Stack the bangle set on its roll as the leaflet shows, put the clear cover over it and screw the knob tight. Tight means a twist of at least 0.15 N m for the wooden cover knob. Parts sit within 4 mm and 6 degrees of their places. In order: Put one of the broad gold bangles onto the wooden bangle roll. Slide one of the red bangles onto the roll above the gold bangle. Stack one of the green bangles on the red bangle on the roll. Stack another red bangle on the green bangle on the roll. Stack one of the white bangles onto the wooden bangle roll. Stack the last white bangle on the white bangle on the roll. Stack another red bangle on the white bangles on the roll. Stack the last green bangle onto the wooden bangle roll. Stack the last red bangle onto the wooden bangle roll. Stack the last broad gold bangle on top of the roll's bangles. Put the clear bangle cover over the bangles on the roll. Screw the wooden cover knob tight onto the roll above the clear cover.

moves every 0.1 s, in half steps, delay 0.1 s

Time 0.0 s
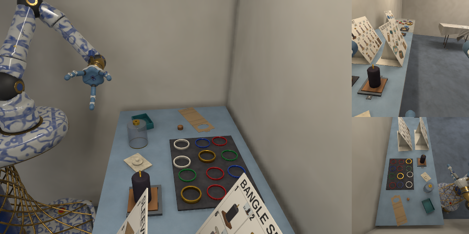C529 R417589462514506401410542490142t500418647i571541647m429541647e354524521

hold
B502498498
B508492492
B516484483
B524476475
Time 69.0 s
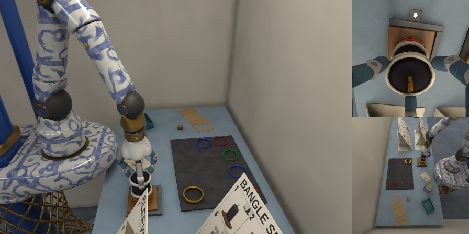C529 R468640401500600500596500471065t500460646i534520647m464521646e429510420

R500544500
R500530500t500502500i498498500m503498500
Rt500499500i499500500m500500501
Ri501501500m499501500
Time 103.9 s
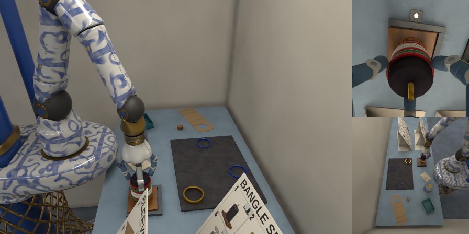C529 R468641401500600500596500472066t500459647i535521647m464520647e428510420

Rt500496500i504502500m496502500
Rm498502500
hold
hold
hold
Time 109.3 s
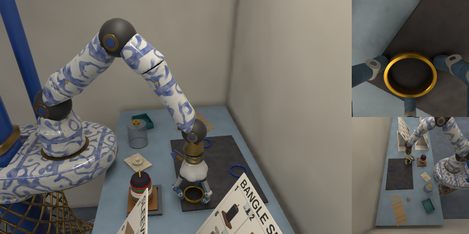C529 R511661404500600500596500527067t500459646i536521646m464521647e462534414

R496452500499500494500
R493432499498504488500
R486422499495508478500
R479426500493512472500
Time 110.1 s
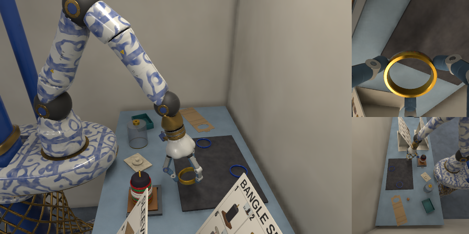C529 R506638404526596493596475515067t500459646i536521646m464521647e439515421

R438444495503522489500
R433448494508524507500
R437458494512522521500
R443470493514520529500i492497498
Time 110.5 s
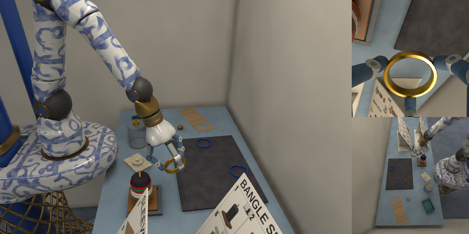C529 R493625403534594490594466499067t500459646i536521646m464521647e420507425

R446476493513520532500
R443480493513520532500
R430494493512520530500
R424514492510518526500
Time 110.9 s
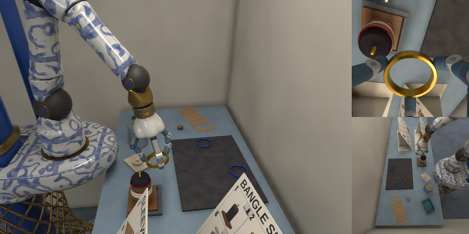C529 R478620401511599497597489480067t500459646i536521646m464521647e413505426

R444542494507514517500
R470562496502508508500
R490556499
R497536499
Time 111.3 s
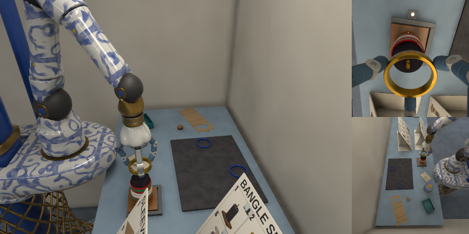C529 R468627401501600500596499472067t500459646i536521646m464521647e417506424

R498518501
R500506500
hold
hold
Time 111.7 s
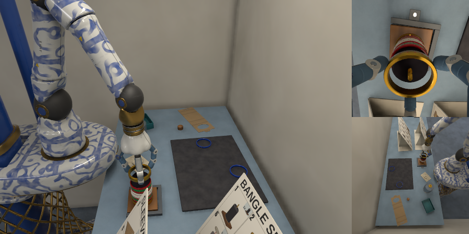C529 R468633401501600500596499472067t500459646i536521646m464521647e421507423

R500504500
R498510501
R498512501
R500512500
R502512499
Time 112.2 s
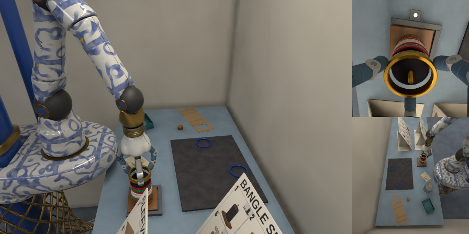C529 R468634401501600500596499472067t500459646i536521646m464521647e422508423

R500514500
R500516500
R500516500t500504500i494497500m506497499
R500510500t500501500i498499500m502499500
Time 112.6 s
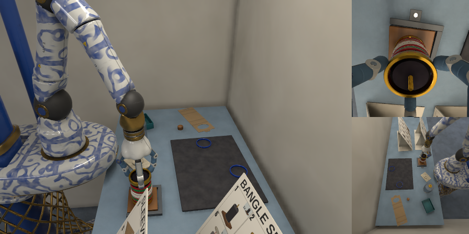C529 R468637401501600500596499472067t500459646i536521646m464521647e425509422

Rt500499500i501500500m499500500
Rt500499500i501501500m499501500
Rt500498500i501501500m498501500
Rt500498500i502501500m498501500
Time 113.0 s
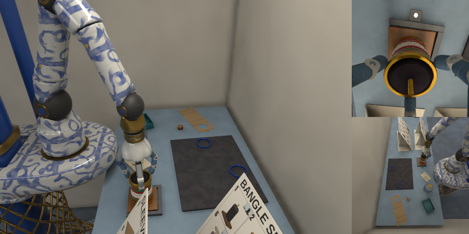C529 R468639401501600500596499472070t500458647i537522646m462521647e426509421

Rt500496500i503502500m497502500
Rm497502500
Rt500497500i502501500
hold
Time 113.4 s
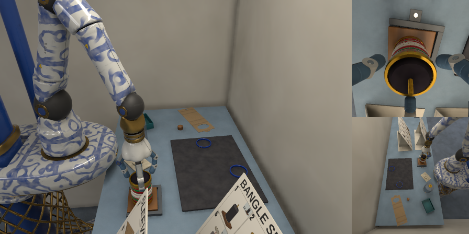C529 R468639401501600500596499472078t500453647i540524646m459524647e426509421

hold
hold
R500486500
R501470502t500498500i502501500m498501500
R499446510
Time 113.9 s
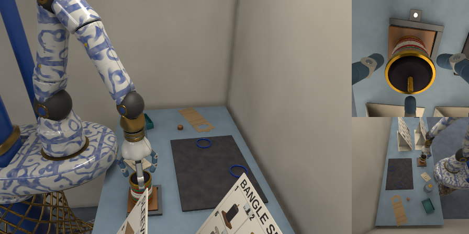C529 R468637401501600500596499472078t500453647i541524646m459524647e425509422

R496428523t500498500i503501500m498501500
R488430552501500502500t500497500i503502500m497502500
R484444582m498501500
R481464602t500495500i504502500m496502500
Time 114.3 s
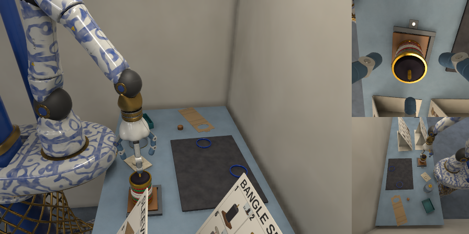C529 R466622411500600500596499472086t500449647i544526646m456525647e408505428

R480480612t500498500i502501500m498501500
R479490615t500495500i505502500m495503500
R479494615503500501500t500498500i503501500m498502500
R479494615t500494500i505503500m495503500
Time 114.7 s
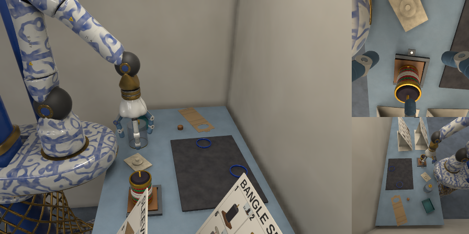C529 R462619431500600499596499472094t500445647i548527647m452527647e400504430

R477494616t500496500
R477494616
R478494617504500500500
R477498616
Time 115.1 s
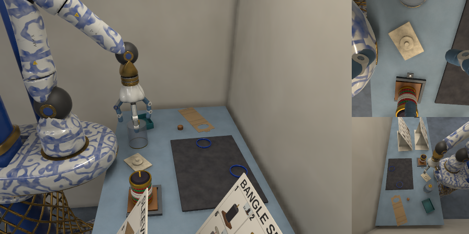C529 R457617458501600499596499472102t500441647i551530647m449530647e398504433

R477502616
R478512613
R479522603504498503500
R484532570
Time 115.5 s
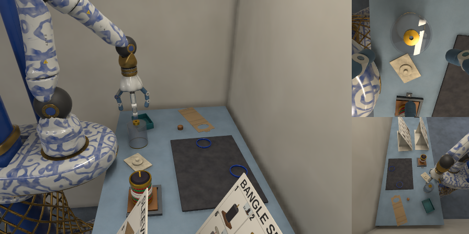C529 R453619477501600498596499472102t500441647i551530647m449530647e404504436

R491538537
R496526514
R500510504
hold
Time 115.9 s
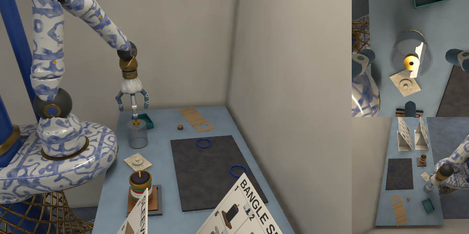C529 R451625485500600500596500472103t500441647i551530647m449530647e413506440

R500500500
R500504500t500503500i498499500m501499500
R503524496t500505500i496498500m502499500
R508548493t500509500i492495500m507496500
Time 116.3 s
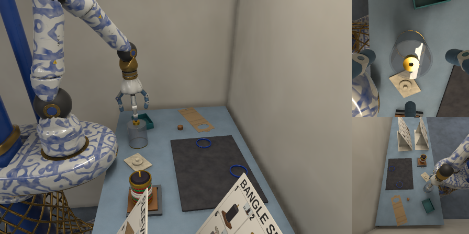C529 R452627484500600500596500472099t500443647i550529646m449529647e415506440

R507570496t500499500i499500500m500500499
R502580499t500501500i496498500m504498500
R500566500t500497500i503502500m499501500
R499546498t500498500
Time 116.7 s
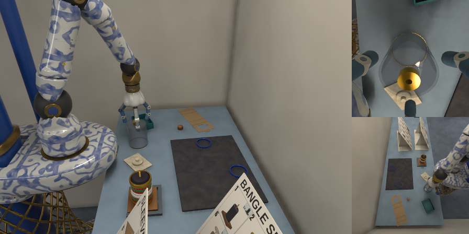C529 R453640484500600499596500472092t500445647i546527647m452527647e426510445

R497524499502500499500m498501500
hold
hold
Rt500503500i498498500m502499500
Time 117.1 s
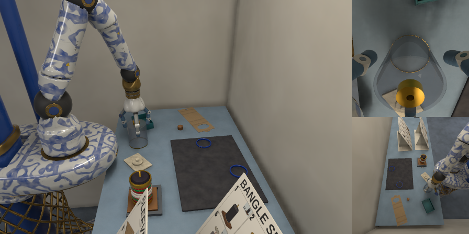C529 R452645484500600500596500472097t500443647i549528647m451528647e430512448

Rt500506500i496497500m504498500
Rt500505500i496497500
Rt500503500i496498500m504498500
Rt500503500i495498500m504497500
Rt500504500i496498500m504497500
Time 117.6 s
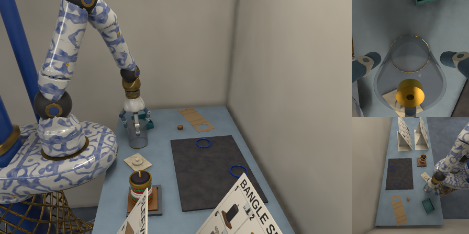C529 R452645484500600500596500472087t500449647i545526647m455526647e430512448

Rt500504500i496497500m499500500
Rt500500499i496497500
Rt500501500i498499500m503498500
Rt500505499i494496499m508495499
Rt500510499i490494498m512493498
Rt500510499i489493498m512493498
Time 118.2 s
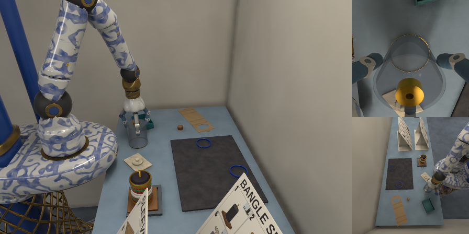C529 R452645484500600500596500472079t500452646i540523646m457524646e430512448

hold
hold
R500488500
R501472497
R502446492
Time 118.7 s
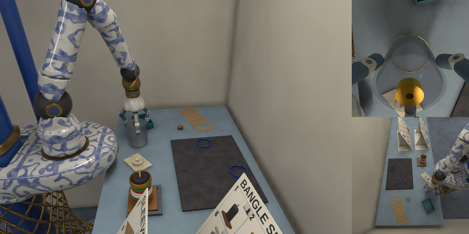C529 R452643484500600500596500472079t500452646i540523646m458525646e430512448

R505424481
R510414456
R512418431
R515432412497500499500
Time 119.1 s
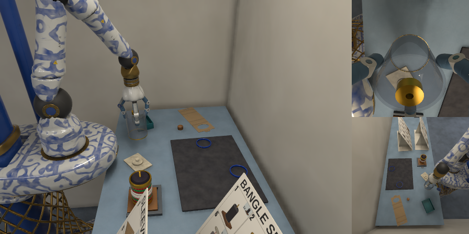C529 R454626475500600501596500472079t500452646i540523646m458525646e411505437

R518446401
R520458391m510492499
R520466388498502501500
R521468385
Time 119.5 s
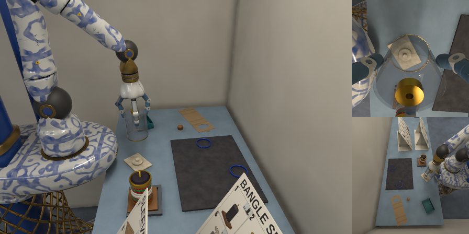C529 R458616454501600501596500472079t500452646i540523646m457524646e396504433

R522470387
R519472386496500500500
R519472386
R519470386495500498500
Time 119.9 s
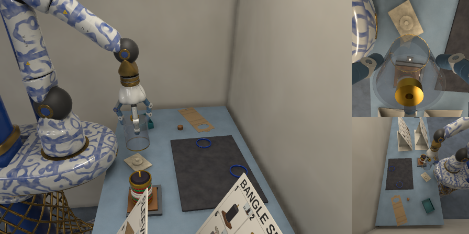C529 R462610434501600501596500472079t500452646i540523646m457524647e393504432

R521472385495502496500
R519476386
R520486391496500502500
R516518413497500504500
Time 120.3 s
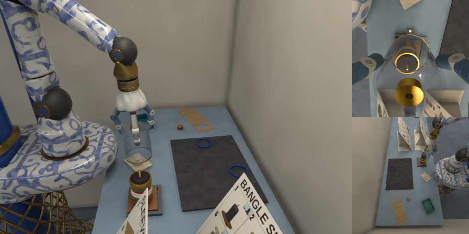C529 R466605411503600501596498472079t500452646i540523646m457524647e395504430

R511548441497500504500
R505550472
R501538490i491493499
R499520498
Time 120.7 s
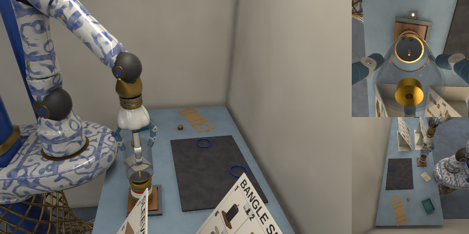C529 R468613401500600500596500472079t500452646i540523646m457524647e406504427

hold
hold
hold
R500508500503500501500
R500520500
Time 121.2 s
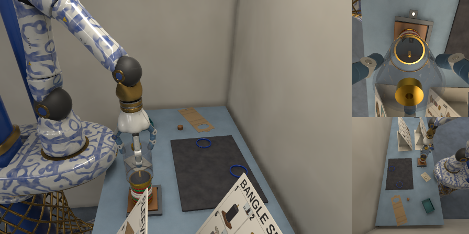C529 R468615401501600500596499472079t500452646i540523647m457524647e407505427

R501528502503500501500
R500534500
R500550500
R500568500
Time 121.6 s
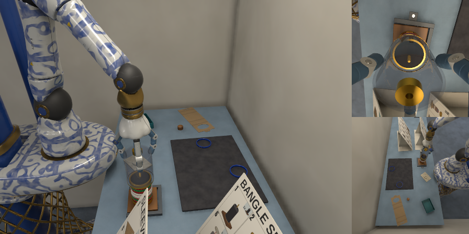C529 R468621401500600502596500472079t500452646i540523647m457524647e414506425

R500568500
R500560500
R500546500
R500532500
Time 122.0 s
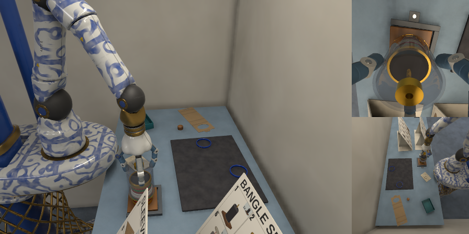C529 R468634401500600502596501472079t500452646i540523647m457524647e423508423

R498526501
R498524501t500507499i493494499m508494499
R500514500t500502500i498498500m503498500
Rt500499500i501500500m499500500
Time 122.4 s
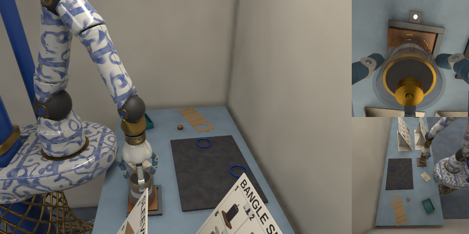C529 R468641401500600502596501472079t500452646i540522647m457524647e429510421

Rt500499500i501501500m499501500
Rt500499500i501501500m498501500
R500500500t500498500i502501500m498501500
Rt500495500i506504500m495503500
Rt500493500i508505500m495503500
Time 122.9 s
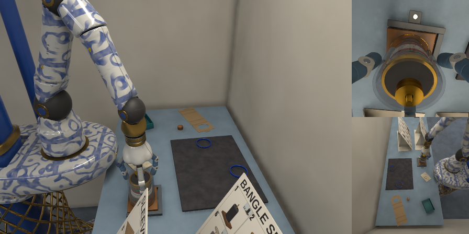C529 R468641401500600502596500472085t500449646i542524647m455526647e429510420

Rt500495500m497502500
Rm499501500
hold
hold
R500488500
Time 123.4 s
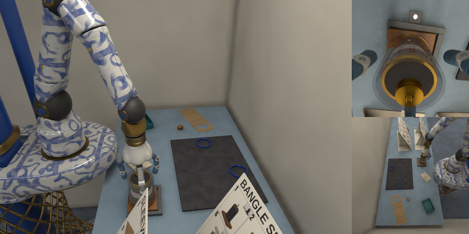C529 R468641401500600502596500472097t500443647i549528647m451528647e429510421

R500472500t500502500i499500500m501500500
R501446502t500501500
R502428508t500503500i498499500m502499500
R509426536500496500500t500501500m502499500
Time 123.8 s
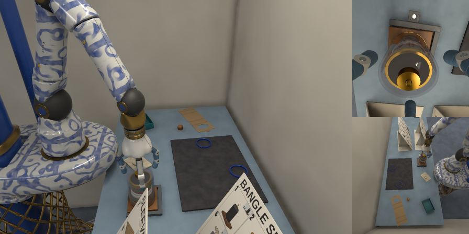C529 R469631402500600502596500472095t500445646i549528647m452528647e420507424

R518438565499492498500t500505500i493496500m507496500
R526466588498484496500t500503500i496498500m504498500
R527492602498480496500t500505500i496497500m504498500
R529508605499474494500t500504500i496497500m504498500
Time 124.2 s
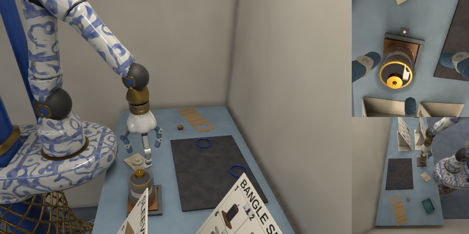C529 R472623415502600500598498480086t500448646i544526647m456525647e413505427

R528514608500468491500t500507500
R527516606502466487500t500505500i496498500m504497500
R529516605504466486500t500505500i496498500m504497500
R528516604505466484500t500505500i496498500m504497500
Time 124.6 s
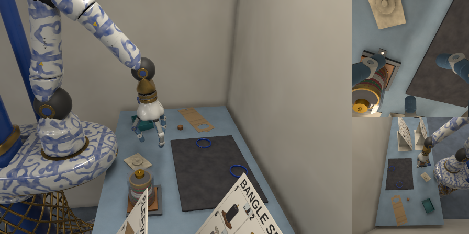C529 R478626438509600500600491502075t500455647i540523647m460523647e415506431

R526516600505466481500t500505500i494497500m506497500
R523514595507468480500t500505500
R524514592508468477500t500505500i495497500m505498500
R523514590510470476500t500505500i495497500m505497500
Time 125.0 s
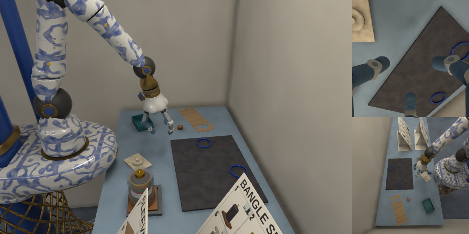C529 R484629461523597508593476527060t500462647i534520647m467519647e420507436

R522514589510470476500t500505500i495497500m505497500
R524514592508468477500t500501500i498499500m501499500
R525516598505468481500t500504499i495497498m505497498
R526518600500468491500t500502500i498499500m502499500
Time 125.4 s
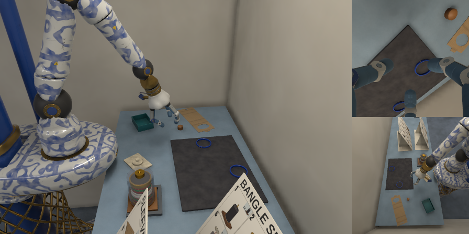C529 R489631478533593517582462543052t500466646i530517647m470517647e424509441

R528518596494470501500t500503499i497498499m504498499
R528516587487474514500t500505499i493496498m507496498
R525518578482478521500t500500501i500500501m499500501e570542528
R524522572482484526500t500498501i502501501e574552535
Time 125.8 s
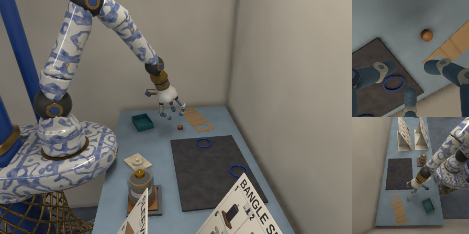C529 R494635497525595517573470561040t500471645i524514645m476514645e435514450

R523528570481488527500m496502501e574564546
R520540569480490525500e570576557
R520552560481492524500e562584559
R513552536490496515500e543566545
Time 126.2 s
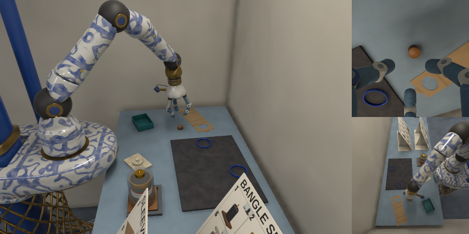C529 R498642512505600504571494571047t500468647i527516646m472516646e450528459

R506544515496498505500
R500524504
R499508503500500500500
R500500500
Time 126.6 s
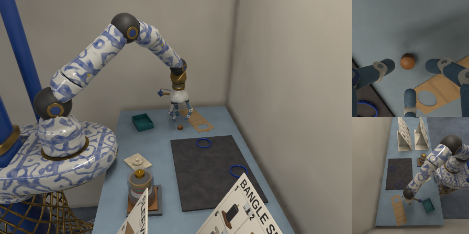C529 R499650515500600500570500572047t500468647i527516646m472516646e456538466

hold
hold
hold
R503514496t500501500
R504530495t500504499i495497499m505497499
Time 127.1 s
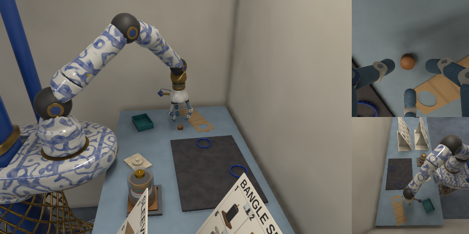C529 R499650515500600500570500572047t500468647i527516646m472516646e457538466

R506546494t500502500i498499500m502499500
R503550494i500500501m500501500
R501542497t500503499i496498499m504498499
R499528498t500502500i499499500m501499500
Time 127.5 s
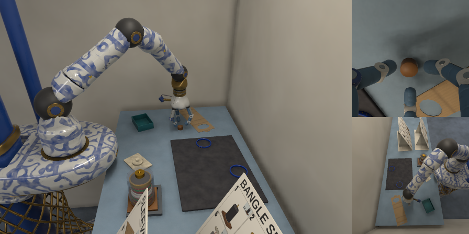C529 R500658514500600500570500572042t500470646i525515646m475515646e459543468

Ri497498499m502499500
R500502500t500504499i494497498m505497499
Rt500500501i499500500m500500501
Rt500503499i497498499m503498499
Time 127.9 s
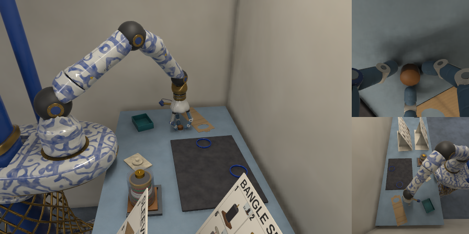C529 R500662514500600500570500572033t500474646i520512645m478513645e460545469

Rt500500501i501500502m500500501
Rt500504500i498499501m503498500
Ri498499501m503499501
Rt500504500i496498500m503498500
Rt500504500i496498500m504498500
Rt500504500i496498500m504498500
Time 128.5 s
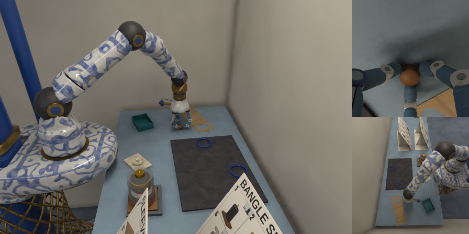C529 R500662514500600500570500572026t500479646i518510646m481511646e460545469

Rt500501500i499500500m500499500
Rt500503499i495497498m504497498
Rt500506497i491494495m509495495
Rt500508496i489493494m511494494
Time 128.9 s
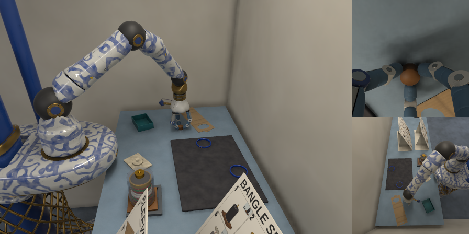C529 R500662514500600500570500572023t500480647i516510647m482510647e460545469

Ri490494495
Rm510495496
Rm509495496
hold
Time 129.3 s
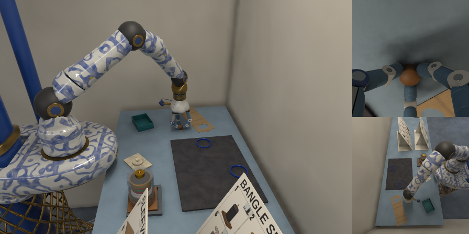C529 R500662514500600500570500572022t500480646i516509646m483510646e460545469

hold
R500484500
R500466500502500499500
R498440496505498493500
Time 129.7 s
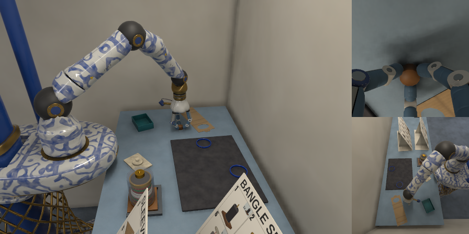C529 R500661514500600500570500572022t500480646i516509646m483510646e460544468

R496422493510496485500
R494414489518494479500
R494418485521490472500
R491422480520488471500
